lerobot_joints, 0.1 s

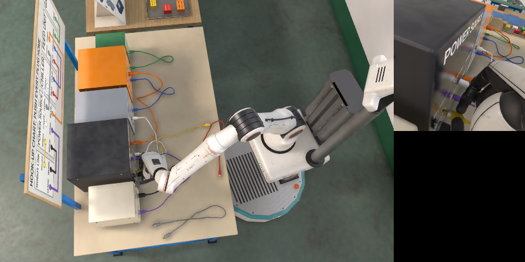R joints -8 40 94 141 -62 -11, 734 -73 108, 38 -6 -92, -15 -99 0, 1, tips 25 50 155, 26 80 157, 9 65 88, -15 61 79, -32 59 72. Torso joints 584. Base. Camera 666 408 1683, -15 -35 -93, -94 33 3
{"j1.pos": -7.6, "j2.pos": 40.3, "j3.pos": 93.6, "j4.pos": 140.5, "j5.pos": -62.3, "j6.pos": -11.0, "grip.pos": 0, "thumb_x.pos": 25.2, "thumb_y.pos": 50.4, "thumb_z.pos": 155.1, "index_x.pos": 26.2, "index_y.pos": 79.9, "index_z.pos": 157.2, "middle_x.pos": 9.2, "middle_y.pos": 64.5, "middle_z.pos": 88.1, "ring_x.pos": -14.8, "ring_y.pos": 61.2, "ring_z.pos": 78.9, "little_x.pos": -31.6, "little_y.pos": 59.5, "little_z.pos": 71.9, "t1.pos": 584.4, "forward.pos": 0.0, "left.pos": 0.0, "turn_left.pos": 0.0}

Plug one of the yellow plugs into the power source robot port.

{"j1.pos": -7.7, "j2.pos": 40.0, "j3.pos": 94.4, "j4.pos": 138.9, "j5.pos": -61.3, "j6.pos": -9.9, "grip.pos": 0, "thumb_x.pos": 28.0, "thumb_y.pos": 60.5, "thumb_z.pos": 150.2, "index_x.pos": 28.1, "index_y.pos": 71.0, "index_z.pos": 152.3, "middle_x.pos": 9.2, "middle_y.pos": 64.6, "middle_z.pos": 88.0, "ring_x.pos": -15.1, "ring_y.pos": 61.4, "ring_z.pos": 78.6, "little_x.pos": -30.8, "little_y.pos": 59.3, "little_z.pos": 72.1, "t1.pos": 584.5, "forward.pos": 0.1, "left.pos": 0.2, "turn_left.pos": 0.0}
